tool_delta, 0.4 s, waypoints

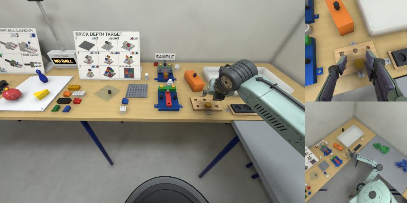R 280 387 439, 16 80 57, 96 0 -26, 44. Base. Camera 485, 0 70 71, 100 0 0

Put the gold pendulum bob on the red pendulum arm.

R471510543500505501500 B500500500
